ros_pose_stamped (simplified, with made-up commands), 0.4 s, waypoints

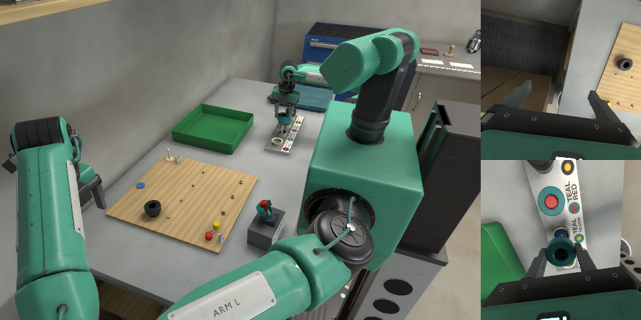R 347 -574 120, -1 0 -100, -100 5 1, 53. L 571 339 278, 1 0 -100, 0 -100 0, 110. Camera 118 619 767, 27 -75 -60, -94 -35 2
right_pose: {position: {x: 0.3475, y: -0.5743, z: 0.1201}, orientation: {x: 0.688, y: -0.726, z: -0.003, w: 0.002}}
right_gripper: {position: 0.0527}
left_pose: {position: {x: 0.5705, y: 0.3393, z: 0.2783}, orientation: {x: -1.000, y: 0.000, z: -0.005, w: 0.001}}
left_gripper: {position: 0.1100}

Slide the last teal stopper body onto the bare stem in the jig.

right_pose: {position: {x: 0.3475, y: -0.5743, z: 0.1001}, orientation: {x: 0.689, y: -0.724, z: 0.000, w: 0.004}}
right_gripper: {position: 0.0436}
left_pose: {position: {x: 0.5704, y: 0.3395, z: 0.2784}, orientation: {x: -1.000, y: 0.000, z: 0.001, w: 0.000}}
